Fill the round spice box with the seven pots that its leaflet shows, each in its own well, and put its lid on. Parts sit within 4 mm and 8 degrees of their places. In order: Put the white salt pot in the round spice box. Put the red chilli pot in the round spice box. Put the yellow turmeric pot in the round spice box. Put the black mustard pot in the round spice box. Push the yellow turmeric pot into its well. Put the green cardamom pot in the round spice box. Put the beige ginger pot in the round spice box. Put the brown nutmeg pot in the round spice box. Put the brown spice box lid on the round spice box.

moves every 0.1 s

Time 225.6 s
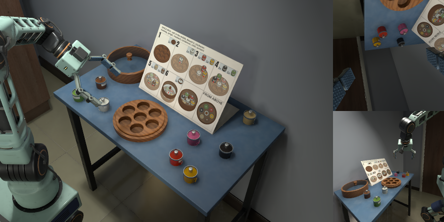C544 R448689474571568480533493594138e396603408

hold
B502497496
B507490487
B514481475
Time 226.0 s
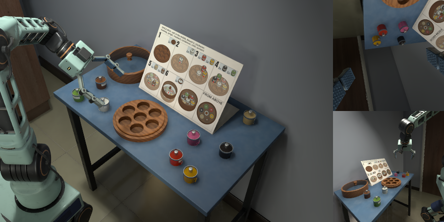C544 R451689473571567479535492593138e398603408

B518475467
B519474466
B515479471
B510486481
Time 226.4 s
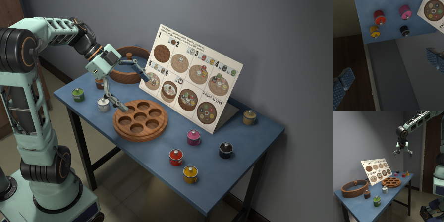C544 R472689466568568472544493590138e412603407

hold
hold
hold
hold
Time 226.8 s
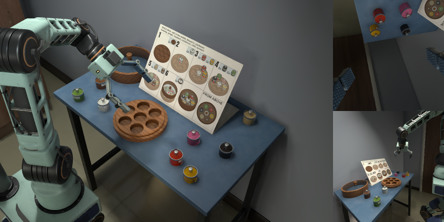C544 R474689465568568471545493589138e414603407

hold
hold
R494504506500500500460
R488509513501501500460
R482513519504504502460
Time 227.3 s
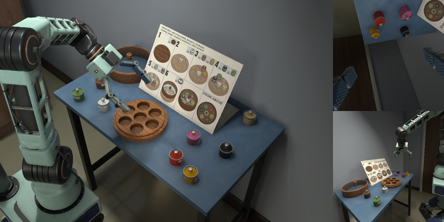C544 R472690467568568472545492589131e414603410

R480515522507507505460
R480515521510508507460
R482514520512510507460
R484512517513510507460
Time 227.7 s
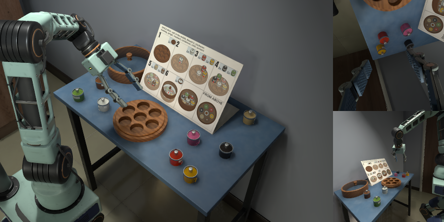C544 R463697477558577473557485581069e415604417

R485512516512510508467
R486510515513511508500
R487510514513511508500
R488509513512511508500
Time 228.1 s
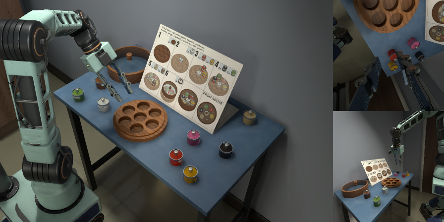C544 R457702483547586479570478568036e415604418

R488509513512510507500
R488509514512510507500
R488509513513510507500
R488509513513511508500
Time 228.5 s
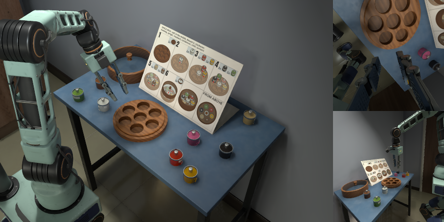C544 R451706490533594491583475550036e416604417

R488509512512511508500
R488509513512510507500
R488509513512510507500
R488509513512510508500
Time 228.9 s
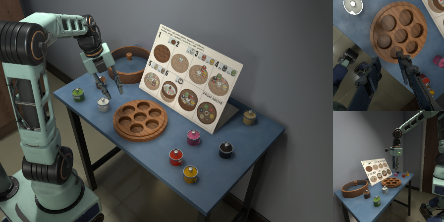C544 R446710495523597504592477531036e416604415

R488510513512510508500
R488510514513511507500
R488510514512511507500
R487511515512510507500
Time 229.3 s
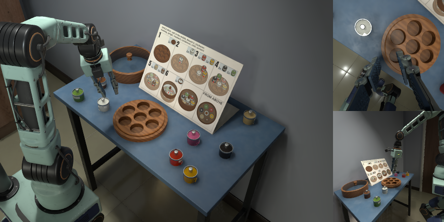C544 R441715501514597519598484512036e416604413

R486512516513510507500
R485513517513510508500
R485514518512510508500
R483518521510509506500
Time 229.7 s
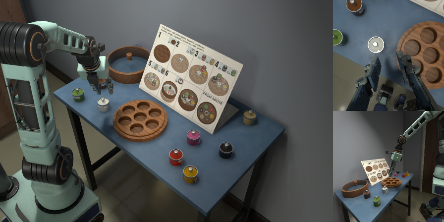C544 R435720508508594533600493496036e416604414

R482520522508507505500
R486521519505504503500
R491519514
R495511508
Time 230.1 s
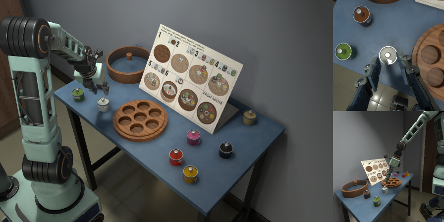C544 R429730517506591541599500486036e416606424

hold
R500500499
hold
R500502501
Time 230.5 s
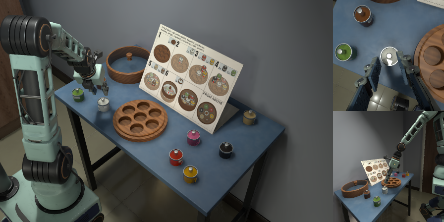C544 R428730518506591542599500487036e417606425

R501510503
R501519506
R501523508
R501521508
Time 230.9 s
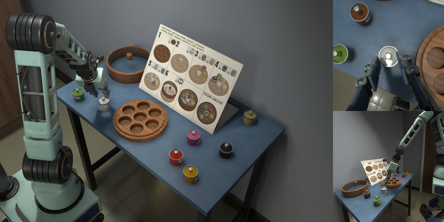C544 R429736519506591542599500487036e417608432

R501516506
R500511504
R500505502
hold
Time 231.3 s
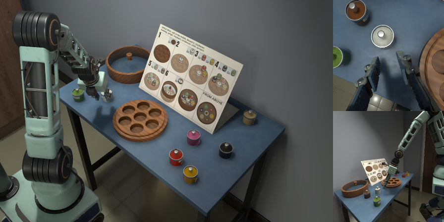C544 R429742522506591542599500487036e418611437

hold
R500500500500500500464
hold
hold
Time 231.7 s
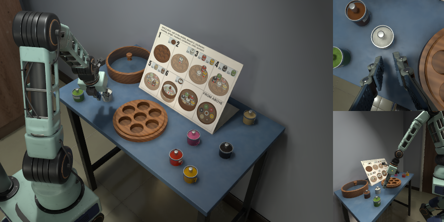C544 R429742522506591542599500487016e418611437

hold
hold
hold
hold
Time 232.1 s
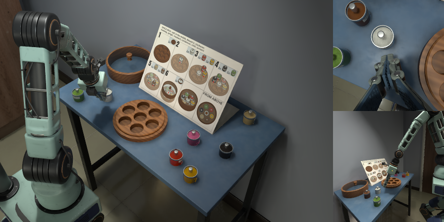C544 R429742522506591542599500487000e418611437

hold
R500493506500500500536
R501485513
R501480518
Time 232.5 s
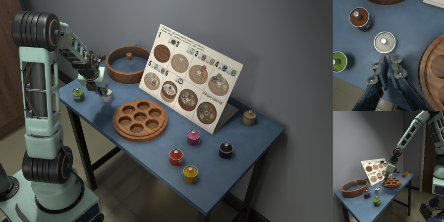C544 R429739525506591542599500487006e418610437

R502480520
R502486518
R501494514
R500499508
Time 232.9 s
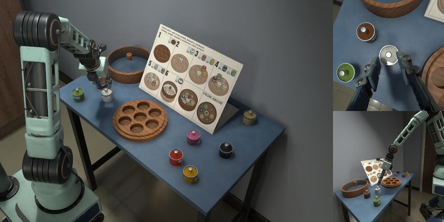C544 R430733532506591542599500487036e418611438

R500500502
hold
hold
R501508504
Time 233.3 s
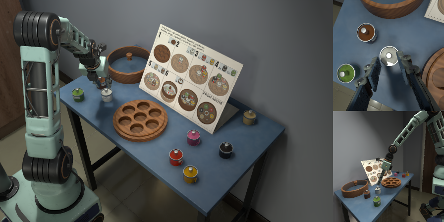C544 R430734533506591542599500487036e418611438

R501516507
R502518509
R501515507
R501512505
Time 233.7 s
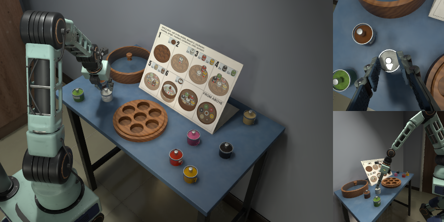C544 R430741536506591541599500487036e419614444

R500508504
R500504502
R500501501
hold
R500500500500500500464
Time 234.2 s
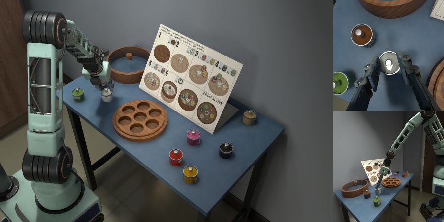C544 R430743537506591542599500487036e419616447

hold
hold
hold
hold
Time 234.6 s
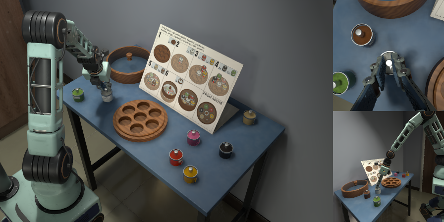C544 R430742537506591542599500487014e419616447

hold
hold
hold
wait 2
R501491499
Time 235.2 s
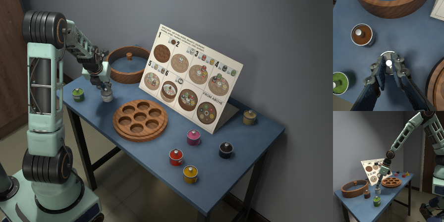C544 R430742537506591542599500487014e419616447

R503480497
R509471491500503500500
R517469485500506500500
R525472477500508500500
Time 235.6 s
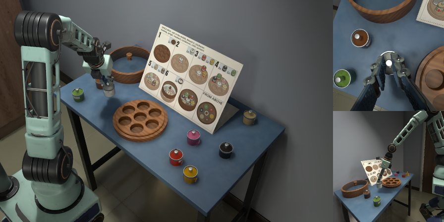C544 R436730532508591542598500481014e419611437

R532480471500510500500
R536487467500512500500
R538492465500512500500
R539497465500512500500
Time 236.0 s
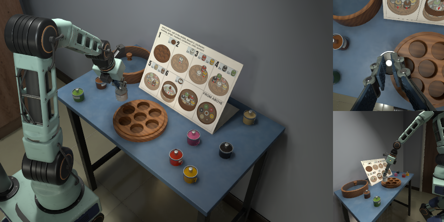C544 R451725517515590540593500464014e419606425

R538500466499511500500
R536504468499509500500
R532508472499506500500
R523513480
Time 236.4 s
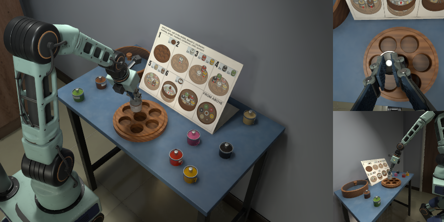C544 R466727504519591538589501454014e421605420

R512515489500501499500
R505510495
hold
hold
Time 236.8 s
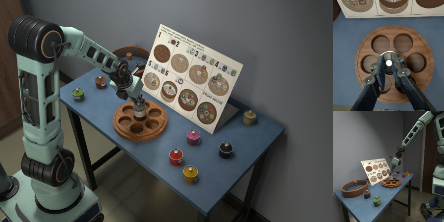C544 R468731502520590538589500453014e423606421

R500500500
hold
R501505499
R501509498
R501511499
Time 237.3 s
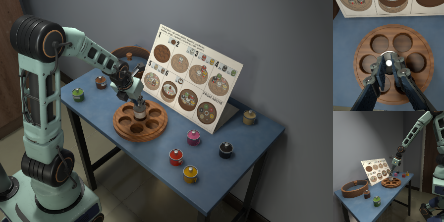C544 R468733502520590538589500453014e424606422

R500511499
R500511500
R500510500
R500510500
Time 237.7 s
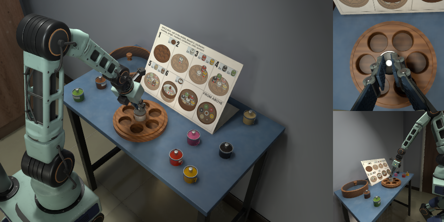C544 R469738502520590538589500453014e426607426

R500509500
hold
hold
R500502500500500500522
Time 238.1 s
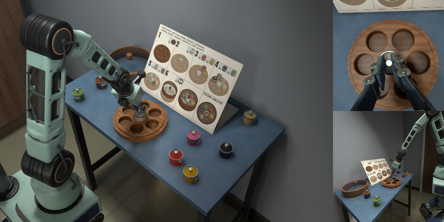C544 R468740502520590538589500454014e427608427

hold
hold
hold
R501498499
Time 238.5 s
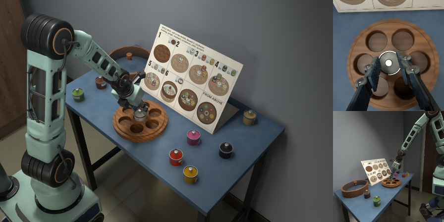C544 R468740502520590538589500454036e427608427

R504492495
R508486488500501500500
R517483478500505500500
R525484469499509501500
